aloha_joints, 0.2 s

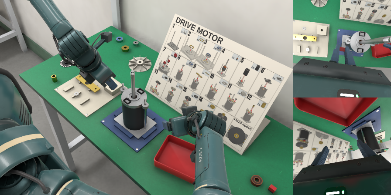R joints 98 69 -111 106 -63 38 -41, 493 -228 911, 33 60 -72, -88 48 0, 90. L joints 119 13 -111 117 -96 69 100, 411 -4 967, 43 -3 -90, -8 -100 -1, 17. Torso joints 348. Base. Camera 39 -546 1587, 48 49 -73, 72 -70 0
[2.080, 0.231, -1.930, 2.035, -1.683, 1.206, 1.737, 0.15, 1.715, 1.204, -1.944, 1.851, -1.107, 0.672, -0.713, 0.82, 0.348, 0.000, 0.000, 0.000]

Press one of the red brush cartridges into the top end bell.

[2.067, 0.048, -1.874, 1.863, -1.621, 1.277, 1.824, 0.00, 1.715, 1.204, -1.944, 1.851, -1.107, 0.671, -0.713, 0.82, 0.348, 0.000, 0.000, 0.000]
